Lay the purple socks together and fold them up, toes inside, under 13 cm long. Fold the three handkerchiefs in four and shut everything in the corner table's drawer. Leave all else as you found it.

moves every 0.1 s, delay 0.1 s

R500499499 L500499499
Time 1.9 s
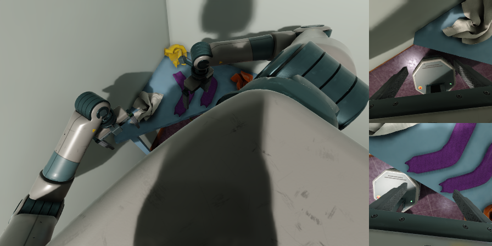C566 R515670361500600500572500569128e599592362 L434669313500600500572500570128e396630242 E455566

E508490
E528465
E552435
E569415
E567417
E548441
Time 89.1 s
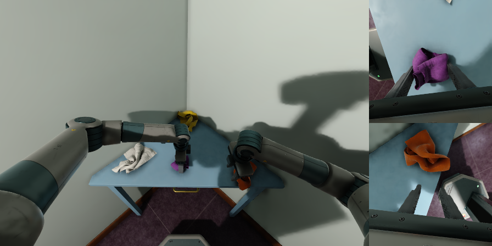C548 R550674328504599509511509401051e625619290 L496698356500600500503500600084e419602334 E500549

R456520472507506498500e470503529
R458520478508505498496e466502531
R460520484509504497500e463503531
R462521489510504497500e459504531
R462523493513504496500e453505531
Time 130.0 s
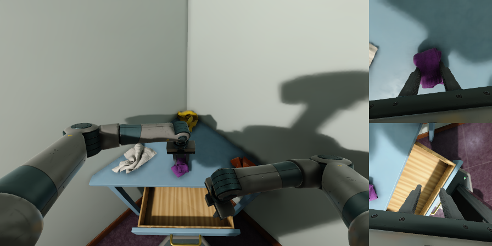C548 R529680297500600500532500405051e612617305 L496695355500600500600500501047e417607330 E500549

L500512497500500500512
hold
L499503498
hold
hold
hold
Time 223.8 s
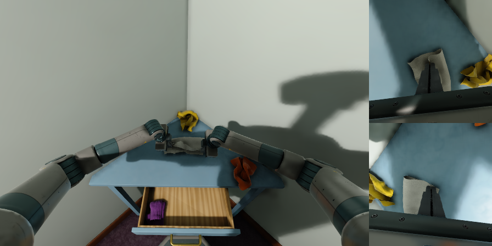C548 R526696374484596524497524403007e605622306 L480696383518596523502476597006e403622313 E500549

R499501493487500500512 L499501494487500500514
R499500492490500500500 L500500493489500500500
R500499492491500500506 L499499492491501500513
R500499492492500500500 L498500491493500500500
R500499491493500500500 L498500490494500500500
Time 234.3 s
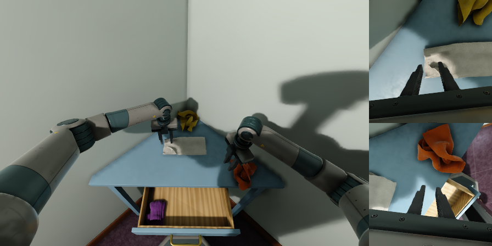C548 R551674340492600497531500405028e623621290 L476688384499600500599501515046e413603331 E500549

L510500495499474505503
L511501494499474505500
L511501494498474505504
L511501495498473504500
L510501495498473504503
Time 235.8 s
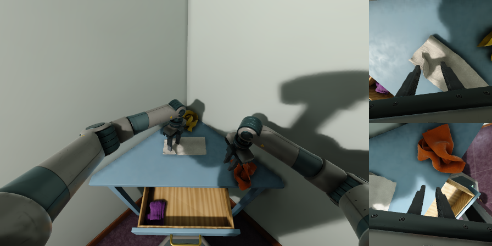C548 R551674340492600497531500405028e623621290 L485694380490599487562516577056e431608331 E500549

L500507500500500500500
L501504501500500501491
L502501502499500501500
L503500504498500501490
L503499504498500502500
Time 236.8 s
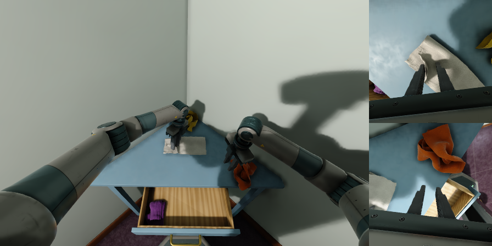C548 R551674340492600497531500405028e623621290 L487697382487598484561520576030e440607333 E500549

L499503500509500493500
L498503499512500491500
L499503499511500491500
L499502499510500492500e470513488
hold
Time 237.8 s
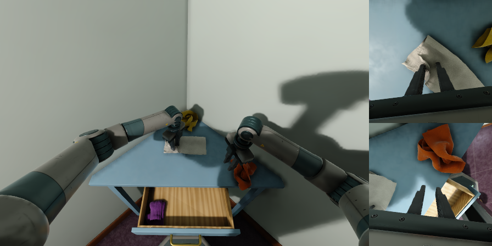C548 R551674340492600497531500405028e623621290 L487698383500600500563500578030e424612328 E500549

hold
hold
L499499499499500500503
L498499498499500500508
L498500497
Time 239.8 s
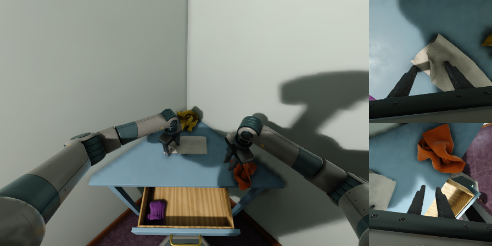C548 R551674340492600497531500405028e623621290 L483698378500600500563499578078e417613326 E500549

hold
hold
L500500499500500500497
hold
hold
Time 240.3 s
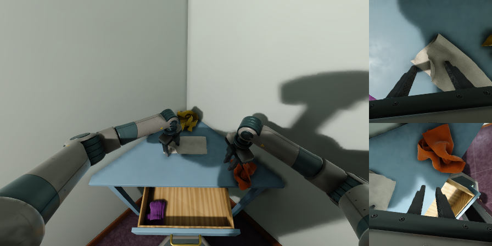C548 R551674340492600497531500405028e623621290 L483698378500600501562499578078e417613326 E500549

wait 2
L499494499
L499487499500500500503
L499480499
L500477499500500500497
L498480500500502500500
L497485500499505501493
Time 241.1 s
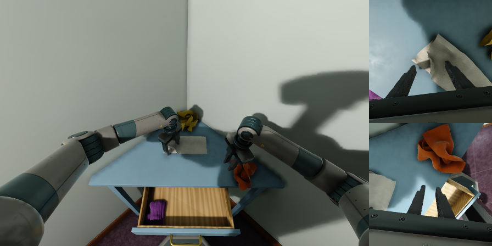C548 R551674340492600497531500405028e623621290 L483693378500600501563499578078e415611327 E500549

L494489502499510501500
L492492504499514501495
L488493505499518501500
L486494506499521501494
L485495506498524501500
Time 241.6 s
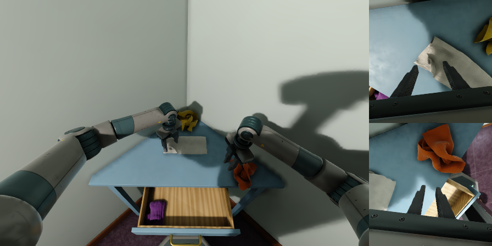C548 R551674340492600497531500405028e623621290 L480689379499600499574501567063e414607329 E500549

L485496507499525502494
L485496507499525502500
L485497507499525502494
L485496507499525502500
L485496507499525502496
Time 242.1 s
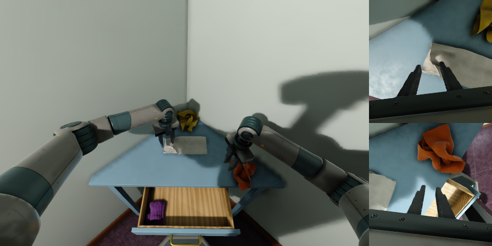C548 R551674340492600497531500405028e623621290 L475688382496600499592504539051e412603331 E500549

L486497506499524502500
L487498506499522502500
L490498504500517501500
L492498503500513501500
hold
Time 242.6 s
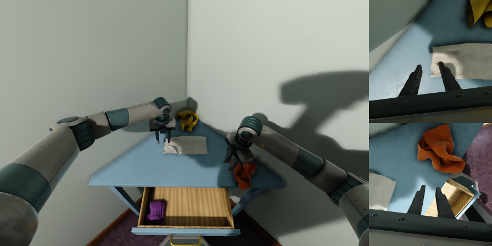C548 R551674340492600497531500405028e623621290 L470688385494600499599506511047e411600332 E500549

L497499500500504500497
L499499499500501500497
hold
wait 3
L501502500500501498500
L504506502501503496497
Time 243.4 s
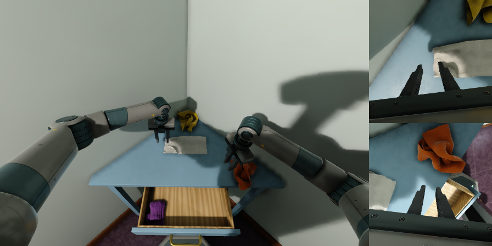C548 R551674340492600497531500405028e623621290 L469687385493600499600507506044e411600332 E500549

L507511504501505493500
L509515506501506491500
L509517506500506491500
L509517505500505492500
L506514503
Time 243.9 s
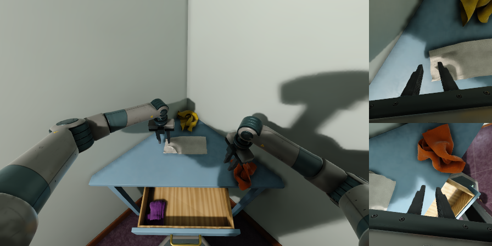C548 R551674340492600497531500405028e623621290 L473693388504600500600496499041e411603331 E500549

L504513500
L502510499
L500509499e507509496
L500507499e505507496
L500505499
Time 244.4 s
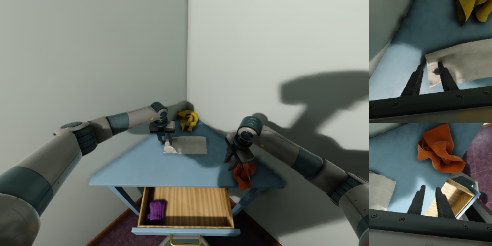C548 R551674340492600497531500405028e623621290 L474698388506600500600494497041e413606330 E500549

hold
hold
L499501499500500499500
hold
hold
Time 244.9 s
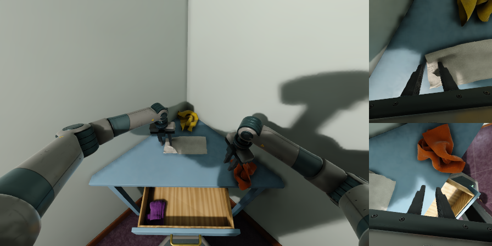C548 R551674340492600497531500405028e623621290 L474698388506600500600494497041e413606330 E500549

hold
L501501499500500500493
L502501499500500500488
L504501499
L506501498500501499490
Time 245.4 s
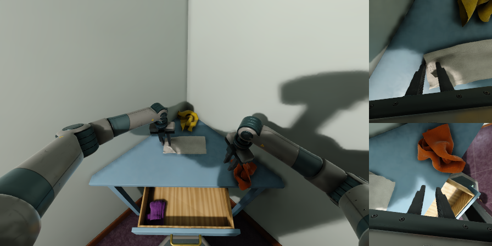C548 R552674340492600497531500405028e623621290 L474698388505600500600495498030e414606330 E500549

L507501498500501499493
L506500498500501499495
L506501498
L506501498500500499494
L505501499
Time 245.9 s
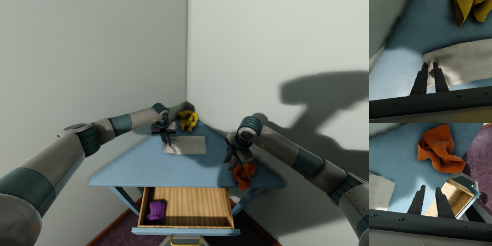C548 R551674340492600497531500405028e623621290 L476698388506600500600494497012e415606330 E500549

L504501499500500500495
L504501499
L504501498500500500500
L504501498
L504501498
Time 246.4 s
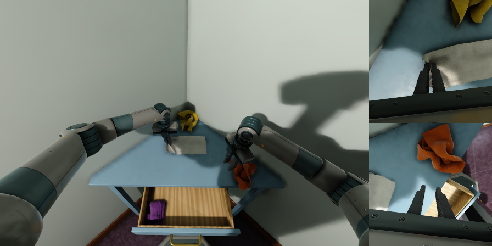C548 R551674340492600497531500405028e623621290 L478698388506600500600494497008e416606330 E500549

hold
hold
hold
L501498498
L503494498501500501500
L506488498501500502500
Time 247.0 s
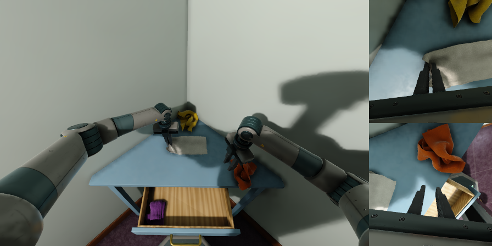C548 R551674340492600497531500405028e623621290 L479698388506600500600494497006e417606331 E500549

L508483499502500504500
L510478499502500504495
L512476499503500505500
L513476499503500504500
L515476498503500504500
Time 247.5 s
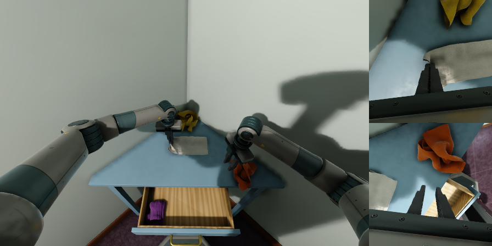C548 R551674340492600497531500405028e623621290 L482692388501600503600499497002e418603333 E500549

L517476499502500503500
L520476499502500503500
L521477498502500503500
L523478498502500503500
L523481499503500503500
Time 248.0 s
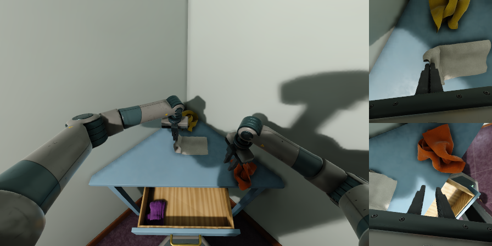C548 R551674340492600497531500405028e623621290 L490683388497600506600503497002e424598336 E500549

L524485499503500503500
L525489499503500504500
L526492499504500504500
L525495498504500503500
L522497498503501503500
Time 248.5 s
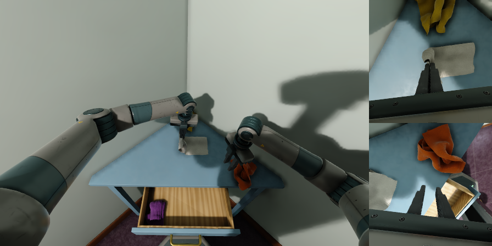C548 R551674340492600497531500405028e623621290 L500678387492599510600508497002e433596338 E500549

L513498498
L507498499501500501500
hold
hold
hold
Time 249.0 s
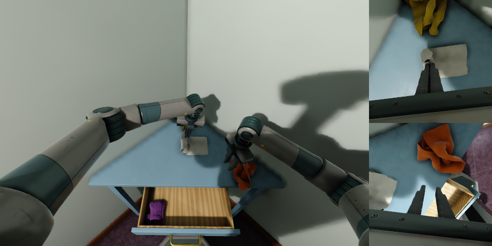C548 R551674340492600497531500405028e623621290 L504678387490599512599510497002e437596338 E500549

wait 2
R502498495 L504500498501500501500
R506497491 L509501498501500502500
R513496483 L516503498502501504500e528504498
R520495476 L522504498503501506500
R526493468 L526506498504501507500
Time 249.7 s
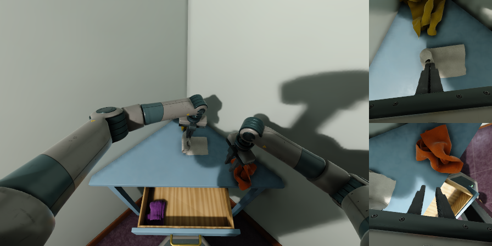C548 R554673337492600498531500405028e627620287 L508678387488598513599513497002e444597338 E500549

R530492464 L527507497505501508500
R532491461 L524508498505501508500
R532492461 L521509498505501507500
R530492462 L518511499505501507500
R527492466 L516512498505501507500
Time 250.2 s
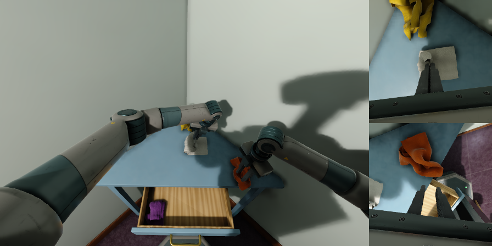C548 R565671324492600498531501405028e640612274 L517682387478596519597523497002e459597336 E500549

R521493473 L515513498505501506500
R516495480 L513514498505501505500
R509497488 L511515498504501504500
L509517498504501504500
L509518498503501503500
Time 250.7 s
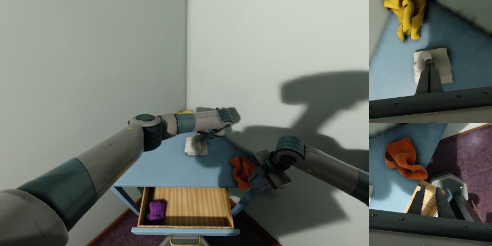C548 R572669315492600498531500405028e646606267 L523688386471592525595531497002e471599331 E500549

L508517498503501503500
L506514499
L504511498502501501500
hold
L500503499
